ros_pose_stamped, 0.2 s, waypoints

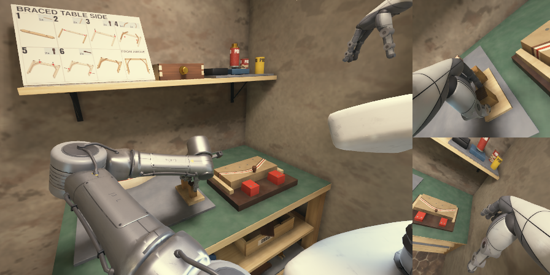R 469 -322 560, 0 0 -100, 100 0 0, 104, tips 9 -10 133, 25 112 135, 7 113 135, -11 113 131. L 662 199 79, 0 0 -100, -95 -32 0, 23, tips 14 -23 134, 17 -78 135, 7 -47 80, -11 -43 71. Base. Camera -45 267 525, 93 -18 -32, -20 -98 -3
right_pose: {position: {x: 0.4689, y: -0.3220, z: 0.5600}, orientation: {x: -0.707, y: -0.707, z: 0.000, w: 0.001}}
right_gripper: {position: 0.1037}
right_thumb: {thumb_x: 0.0088, thumb_y: -0.0100, thumb_z: 0.1331}
right_index: {index_x: 0.0249, index_y: 0.1123, index_z: 0.1349}
right_middle: {middle_x: 0.0065, middle_y: 0.1127, middle_z: 0.1353}
right_ring: {ring_x: -0.0114, ring_y: 0.1131, ring_z: 0.1313}
left_pose: {position: {x: 0.6623, y: 0.1989, z: 0.0792}, orientation: {x: 0.813, y: -0.583, z: 0.000, w: 0.000}}
left_gripper: {position: 0.0231}
left_thumb: {thumb_x: 0.0140, thumb_y: -0.0228, thumb_z: 0.1337}
left_index: {index_x: 0.0167, index_y: -0.0777, index_z: 0.1349}
left_middle: {middle_x: 0.0072, middle_y: -0.0466, middle_z: 0.0798}
left_ring: {ring_x: -0.0106, ring_y: -0.0433, ring_z: 0.0713}
base: {forward: 0.0000, left: 0.0000, turn_left: 0.000}

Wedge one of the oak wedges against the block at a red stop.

right_pose: {position: {x: 0.4688, y: -0.3220, z: 0.5600}, orientation: {x: -0.707, y: -0.707, z: 0.001, w: 0.002}}
right_thumb: {thumb_x: 0.0088, thumb_y: -0.0099, thumb_z: 0.1331}
left_pose: {position: {x: 0.6623, y: 0.1989, z: 0.0795}, orientation: {x: 0.813, y: -0.583, z: 0.000, w: 0.000}}
left_gripper: {position: 0.0178}
left_thumb: {thumb_x: 0.0150, thumb_y: -0.0267, thumb_z: 0.1347}
left_index: {index_x: 0.0167, index_y: -0.0747, index_z: 0.1359}
left_middle: {middle_x: 0.0072, middle_y: -0.0466, middle_z: 0.0800}
left_ring: {ring_x: -0.0106, ring_y: -0.0436, ring_z: 0.0712}
base: {forward: 0.0001, left: 0.0000, turn_left: 0.000}
